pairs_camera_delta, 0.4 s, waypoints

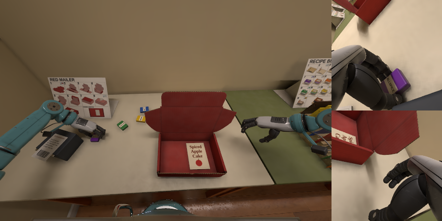R 381 107 507, -5 63 77, -77 -52 38, 59, tips 15 10 124, 21 84 125, 4 84 125. L -370 135 620, 1 64 77, -100 0 1, 35, tips 15 -20 124, 22 -69 125, 4 -69 125. Base. Head 0 48. Camera 566, 0 -67 -74

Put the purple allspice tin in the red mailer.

R: position x=+0 y=-1 z=+1 grip=+1 thumb thumb_x=+0 thumb_y=+0 thumb_z=+0 index index_x=+0 index_y=+0 index_z=+0 middle middle_x=+0 middle_y=+0 middle_z=+0 | L: position x=+15 y=-25 z=-33 rotation rx=+0.0 ry=+0.1 rz=-0.1 grip=-14 thumb thumb_x=+1 thumb_y=-17 thumb_z=-3 index index_x=-1 index_y=+11 index_z=-3 middle middle_x=+0 middle_y=+6 middle_z=-2 | base forward=+0 left=-1 turn_left=+0.0 | head pan=-0.1 tilt=+0.1
